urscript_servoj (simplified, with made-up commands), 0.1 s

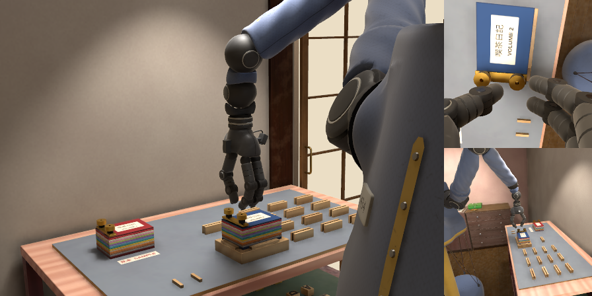R joints 32 137 -58 135 -52 17 -15, 241 -686 168, 0 0 -100, -52 85 0, 31, tips 0 -31 176, 15 23 178, -15 23 178. Torso joints 617. Base. Camera 381 585 552, -7 -98 -20, -100 8 -2
servoj([0.5573, 2.3964, -1.0117, 2.3630, -0.9038, 0.2882, -0.2688])
rq_move(203)
set_thumb([0.000, -0.031, 0.176])
set_index([0.015, 0.023, 0.178])
set_middle([-0.015, 0.023, 0.178])
set_torso([0.617])
set_base([0.000, 0.000, 0.0000])

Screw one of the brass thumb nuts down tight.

servoj([0.5462, 2.4007, -1.0128, 2.3609, -0.8913, 0.2925, -0.5456])
rq_move(217)
set_thumb([0.000, -0.022, 0.175])
set_index([0.015, 0.020, 0.177])
set_middle([-0.015, 0.021, 0.177])
set_base([0.000, 0.000, -0.0001])
